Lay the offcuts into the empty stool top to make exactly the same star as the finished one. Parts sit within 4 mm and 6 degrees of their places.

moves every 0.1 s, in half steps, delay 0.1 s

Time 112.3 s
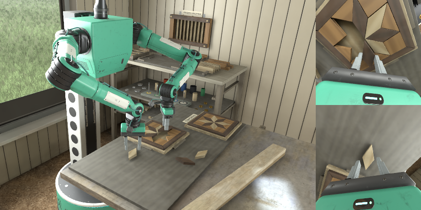C523 R480687546501600500400501491050e418580499 L520686602501600500481500598037e557606684

L499506502e501498496
L499510504
R499500502 L499510502
R499512502 L499512502
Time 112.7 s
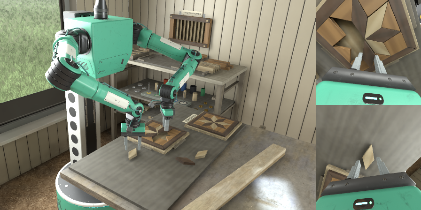C523 R480687546501600500400501491050e418581499 L520688603501600500481500598037e557607684

R499526504497498501500e508524503 L499510502
R499526504e501532503
R499518502e495532503 L499500502
R499508502e496516501
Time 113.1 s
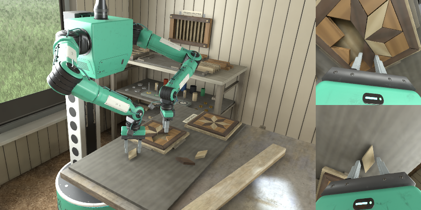C523 R480692546500600499400500490050e418586499 L521689602501600500481500598037e557607684

Re500506500 L497500503
hold
R499498502500500500483 L499500502500500500510
L500498500500500500507
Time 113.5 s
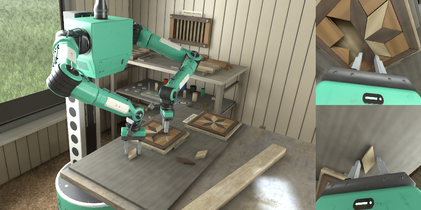C523 R480692546500600499400500490050e418587499 L520689603501600500481500598046e557608684

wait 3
R499498502500500500494
hold
hold
R499474502 L499488504
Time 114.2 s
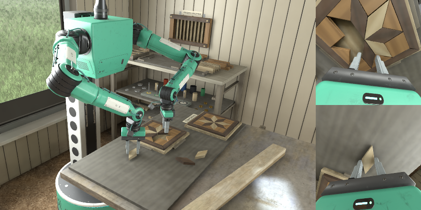C523 R480692546500600499400500490037e418587499 L520689602501600500481500598044e557608683

R501452504 L499476504
R508444513 L501456504
R520450528500498500500 L501440511500500500516
R536464550500496500500e554488514 L503428530e516458527
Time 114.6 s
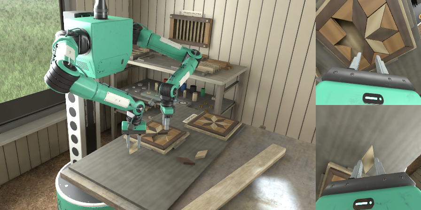C523 R482682549501600499401501490037e418582499 L520681603501600500481500598050e558604685

R551480570500496500500e578498524 L506430551e520454549
R558490578500496500500e590508532 L511450575e515466570
R559496581500494500500e589514538 L512474590e509480587
R558498578500494500500e585516541 L512490597e503486598
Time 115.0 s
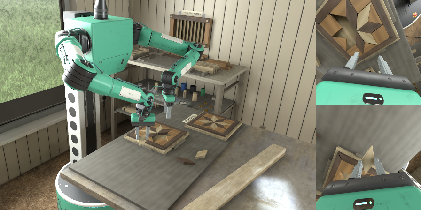C523 R493680564500600500401500486037e436583505 L522670618501600500481500598060e561596700

R555498575501494498500e578514543 L512496597e498484601
R549502569501494498500 L511498601e491484602
R542506556501494498500 L512496597e485486602
R530512542 L511496592e480484599
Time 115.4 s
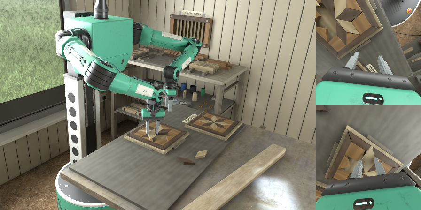C523 R504681579501600500402501482037e451586514 L525670639501600500481501598060e559593722

R518516527500498500500 L510496585e476482591
R508518513 L508496572e476482578
R501518504 L506498557e477488562
L502498532e487494534
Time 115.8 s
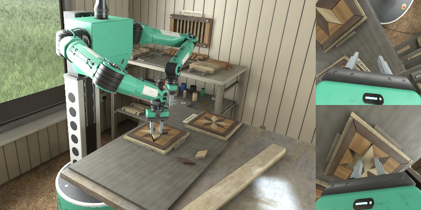C523 R507684583500600500402500481037e455589518 L527669655501600500481500598060e554590740

L499498510e497496508
hold
L498498499
hold
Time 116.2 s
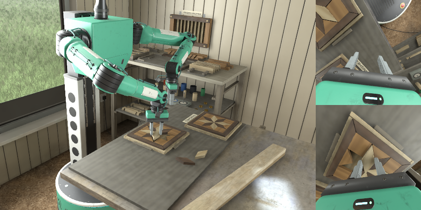C523 R507685583500600500402500481037e455589517 L527669656501600500481500598060e553589741

hold
R496500499 L496498499
R497500497
hold
hold
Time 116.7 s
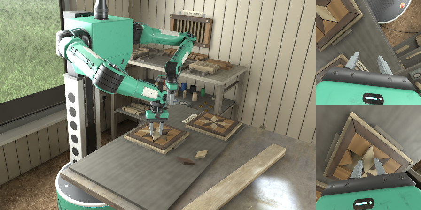C523 R507685583501600500402500481037e454589517 L527669656501600500481500598060e553589741

hold
R497500501
R497504501
R496508501
R496512501
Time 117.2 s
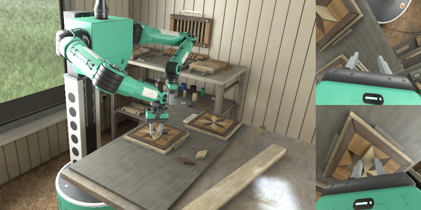C523 R507686583501600500402500481037e454590518 L527669656501600500481500598060e553589741

R497512501
R498508499
R498504499
R498502499500500500510
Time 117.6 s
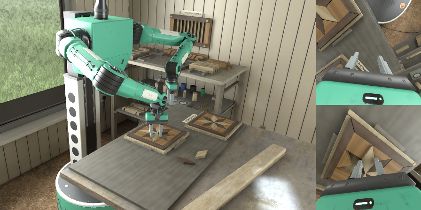C523 R507688583500600500402500481037e455592518 L527669656501600500481500598060e553589741

R498500499500500500507
R498500499
hold
hold
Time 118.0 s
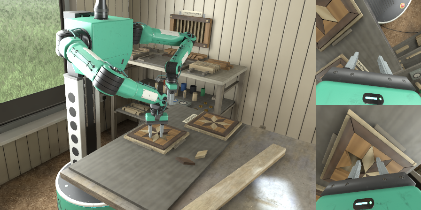C523 R507689583500600500402500481047e455592518 L527669656501600500481500598060e553589741

hold
hold
hold
R497488501
R499478497500500500506
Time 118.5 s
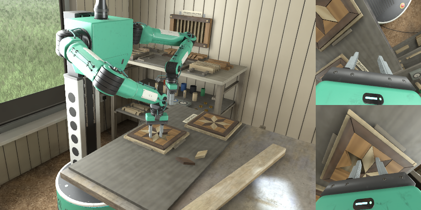C523 R507688583500600500402500481044e455591518 L527669656501600500481500598060e553589741

R510470482500496500500
R525470464500492500500
R540478444500488500500
R551490429500484500500e496484494
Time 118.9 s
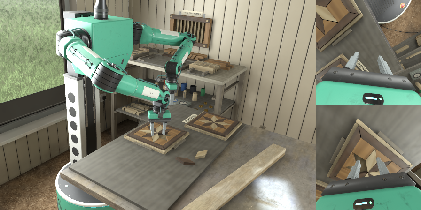C523 R512682576500600500403500476050e453587516 L527669656501600500481500598060e553589741

R555496423501478498500
R556496422501474498500
R556498422500470500500
R555498423500470500500
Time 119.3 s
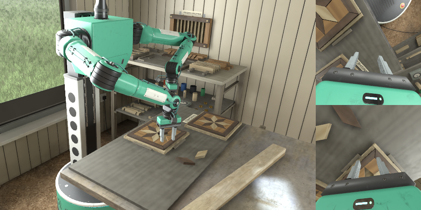C523 R525682559500600500409500458050e453587515 L527669656501600500481500598060e553589741

R558500422499470497500e513506511
R558500422499472497500e516508514
R551502429498476499500e518514516
R544506439500480500500e521520520
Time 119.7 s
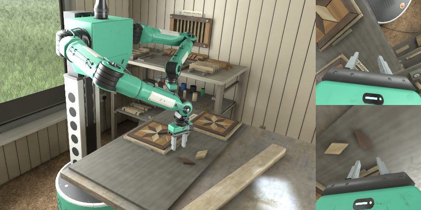C523 R537682543500600500419500441050e455588518 L527669656501600500481500598060e553589741

R532516454501486498500e519522519
R521524469499490497500
R509518486
R501504496
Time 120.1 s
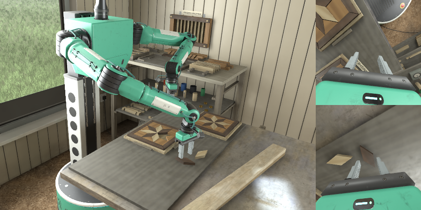C523 R542687536501600500424500435050e458592521 L527669656501600500481500598060e553589741

hold
hold
R497512501500498500500
R498524499
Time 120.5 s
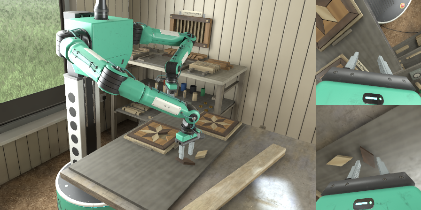C523 R542687536501600500425500434050e458593521 L527669656501600500481500598060e553589741

R497526501
R497518501
hold
R498500499
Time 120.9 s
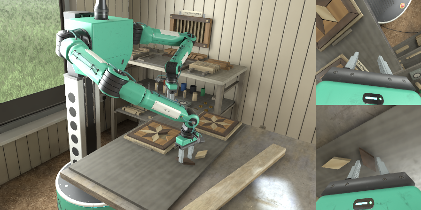C523 R542692536501600500425500434050e459596522 L527669656501600500481500598060e553589741

R498498499500500500483
hold
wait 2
R498494499500500500494
R498474499
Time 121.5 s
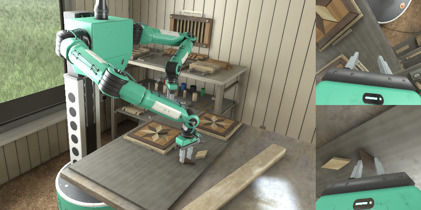C523 R542692536500600500425500434037e459596523 L527669656501600500481500598060e553589741

R497452503
R487444519500506500500e492464487
R475448538500512500500e491462484
R463464566500516500500e488470485
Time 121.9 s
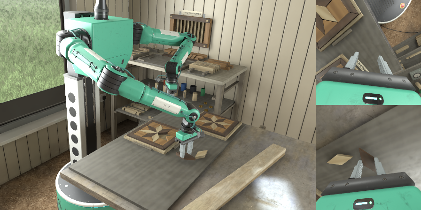C523 R541683539501600500423500436037e457588519 L527669656501600500481500598060e553589741

R452484587502520501500e492484491
R446494598502528501500e497490497 L498498499
R446496598500534500500e505496504
R444500599500534500500e510498508
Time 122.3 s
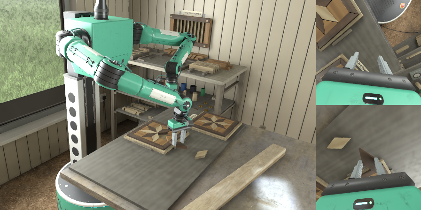C523 R531679557501600500413501451037e456585518 L527669656501600500481500598060e553589741

R446500598502534501500e513502511
R448502592502530501500e516504514
R454504580501526503500e518510516
R465512560500520500500
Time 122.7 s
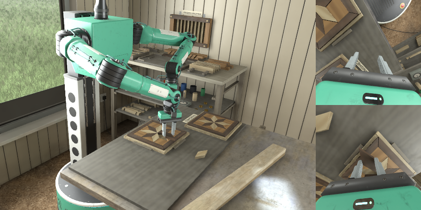C523 R520680577501600500404501472037e459585520 L527669656501600500481500598060e553589741

R478520541500514500500
R487520519
R494516504502502501500
R498510499
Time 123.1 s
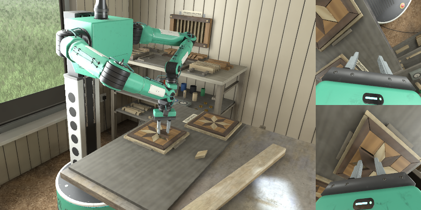C523 R516684585501600500402500481037e460589522 L527670656501600500481500598060e553589741

hold
R498498499
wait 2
R498500499
R497504501
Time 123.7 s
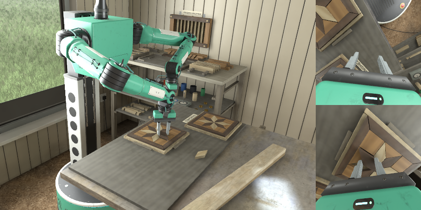C523 R517685585500600501402500481037e460589522 L527669656501600500481500598060e553589741

R497508501
R498510499
R498512499
R497510501
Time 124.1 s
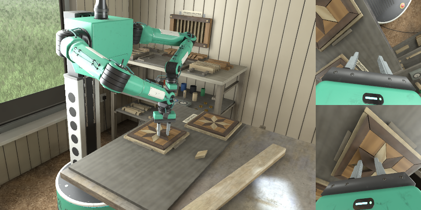C523 R517687585500600500402500481037e460591523 L527669656501600500481500598060e553589741

R497506501
R498502499500500500510
R496500499500500500507
hold
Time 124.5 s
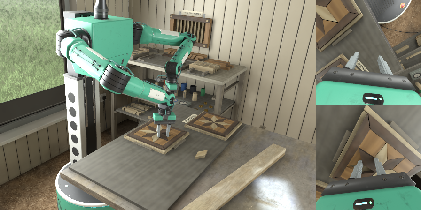C523 R517688585500600500402500481047e460592523 L527669656501600500481500598060e553589741

hold
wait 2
R498488499
R503478497500500500506
R520470484500506500500
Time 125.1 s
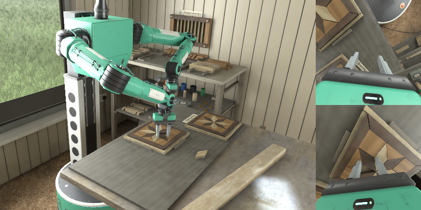C523 R517687585500600500402500481044e460590522 L527669656501600500481500598060e553589741

R542468468500514500500
R567478451498522499500e510490508
R581490441498526499500e518500516
R589496437501532498500e520512521
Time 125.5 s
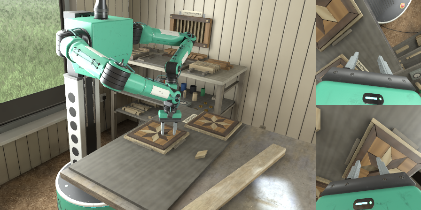C523 R528682577500600500400500492050e462589524 L527669656501600500481500598060e553589741

R589498435501536498500e523516527
R587498434498536499500e534516539
R589498435498536499500e537520546
R585502440501534498500e539524553
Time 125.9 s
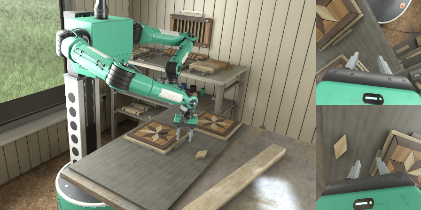C523 R547682563500600500402500518050e468592531 L527669656501600500481500598060e553589741

R578506444499530497500
R559514454499524497500
R537526472499518497500
R518518485499510497500
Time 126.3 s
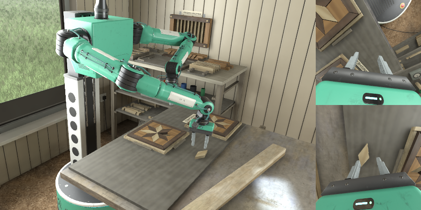C523 R562685552500600501407500538050e475598542 L527670656501600500481500598060e553589741

hold
hold
hold
R496514501
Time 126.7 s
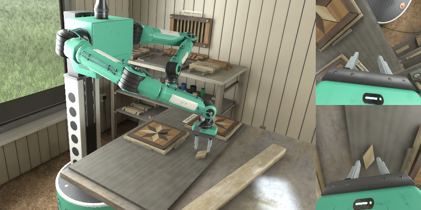C523 R564686551501600500408501540050e476599543 L527669656501600500481500598060e553589741

R496526501
R495528503
R496516501
R496506501
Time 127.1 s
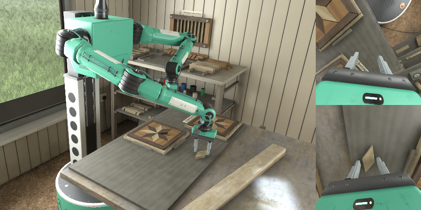C523 R563691551501600500408501540050e476602546 L527670656501600500481500598060e553589741

R496500501
R496498501500500500483
hold
hold
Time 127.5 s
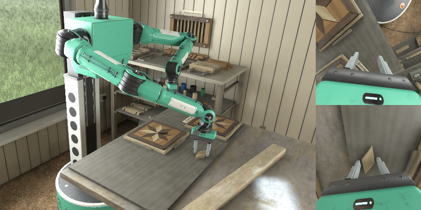C523 R563692551501600500408501540038e476602546 L527669656501600500481500598060e553589741

hold
R497494501
R497474501500500500494
R496454501500504500500
R484444509500516500500e493460470
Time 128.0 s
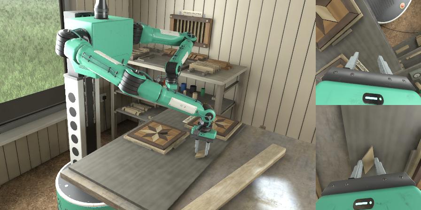C523 R563689552501600500409501541037e475599543 L527670656501600500481500598060e553589741

R471450524500528500500
R451462545500534500500
R436480561502536501500
R426492570502538501500e474482464
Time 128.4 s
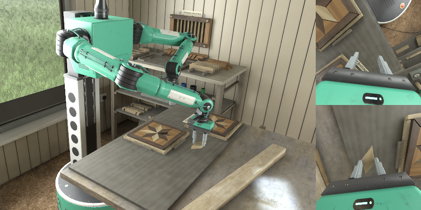C523 R556680559501600500419501558037e470592533 L527670656501600500481500598060e553589741

R425496572502538501500e485484476
R425500574500538500500e489490484
R426498570500538500500e488494485
R426500570502538501500e494494492
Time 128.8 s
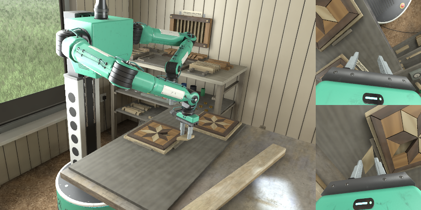C523 R541679574502600499438502579037e467588528 L527669656501600500481500598060e553589741

R429500569501538503500e494500494
R435502563501538503500e498506499
R444504555500536500500
R457512540500536500500
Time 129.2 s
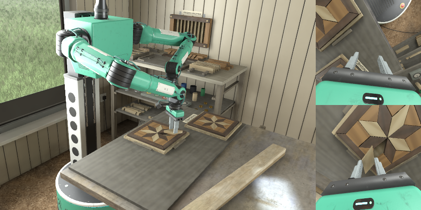C523 R527680588501600500462500593037e466588528 L527669656501600500481500598060e553589741

R470520526502534501500
R485520512502520501500
R495516503
R497510501
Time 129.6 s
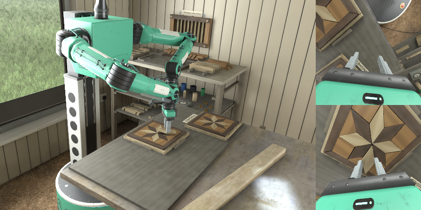C523 R522684593501600500480500598037e466592528 L527669656501600500481500598060e553589741

hold
hold
hold
R498500499
R500504500
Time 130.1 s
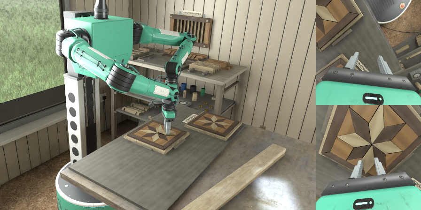C523 R522685593501600500480500598037e466592528 L527669656501600500481500598060e553589741

R498508499
R498510499
R498510499
R497510501
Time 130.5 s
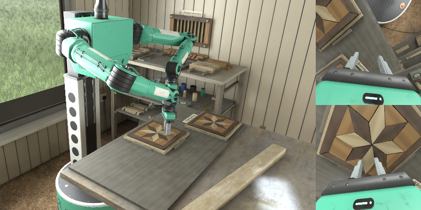C523 R522687593501600500480500598037e466594529 L527669656501600500481500598060e553589741

hold
R498502499500500500510
R498500499500500500507
hold
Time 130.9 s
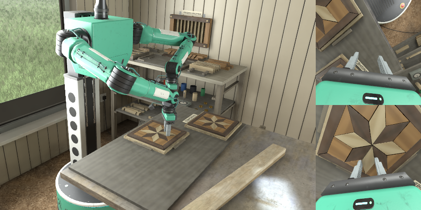C523 R522689593500600500480500598044e466595529 L527669656501600500481500598060e553589741

hold
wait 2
R496488499
R496476499e501482496
R495454496e501466492
